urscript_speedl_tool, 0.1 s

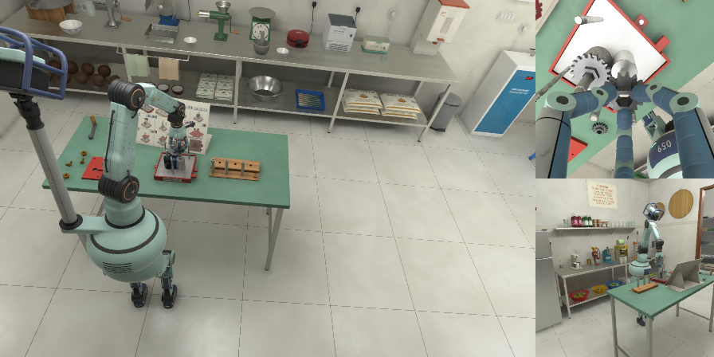R -327 1249 1345, 1 100 0, 18 0 -98, 20, tips 0 -18 146, 15 9 146, -16 9 146. Base. Camera 1437, 8 73 68, 99 -11 0

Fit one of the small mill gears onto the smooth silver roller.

speedl(in_tool([0.001, 0.001, 0.066, 0.00, 0.00, 0.00]), a=5)
rq_move(246)
set_thumb([0.000, 0.000, 0.000])
set_index([0.000, 0.000, 0.000])
set_middle([0.000, 0.000, 0.000])
set_base([0.000, 0.000, 0.00])
